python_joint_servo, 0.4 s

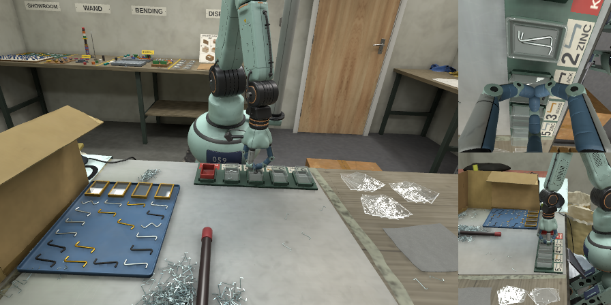R joints -21 8 143 -12 19 -124, 241 103 39, -1 0 -100, -92 40 0, 2, tips 0 -8 132, 7 3 132, -9 5 132. Torso joints 168. Base. Camera 1017 14 488, -89 1 -45, -1 100 4
arm.servo_j([-0.367, 0.141, 2.502, -0.210, 0.331, -2.166])
arm.gripper.move(0.002)
arm.move_thumb(0.000, -0.008, 0.132)
arm.move_index(0.007, 0.003, 0.132)
arm.move_middle(-0.009, 0.005, 0.132)
torso.move(0.168)
base.move(0.000, 0.000, 0.000)

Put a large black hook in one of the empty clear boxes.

arm.gripper.move(0.019)
arm.move_thumb(0.000, -0.017, 0.132)
arm.move_index(0.015, 0.009, 0.132)
arm.move_middle(-0.015, 0.009, 0.132)
